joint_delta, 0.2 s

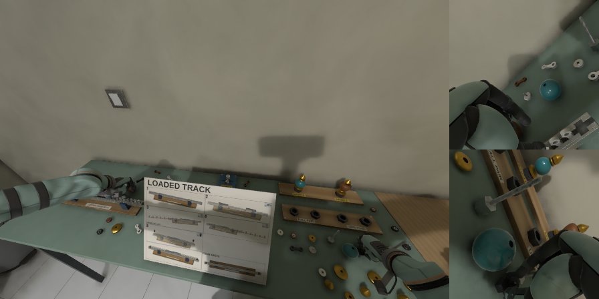R joints 52 89 -94 116 5 -44 101, 420 -417 30, 17 -27 -95, 97 22 11, 7, tips 13 26 104, 13 53 105, 6 37 62. L joints 23 94 -40 105 70 -41 57, 458 477 114, 0 0 -100, -99 -13 0, 13, tips 12 -21 104, 13 -58 105, 5 -36 62. Torso joints 265. Base. Head 10 31. Camera 136 15 627, 79 14 -59, 16 -99 -2

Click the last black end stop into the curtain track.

R501497496495494502505501t500500500i500499500m500500500 L500499500500499500500501i500501500m500500500 B500500500 E501501
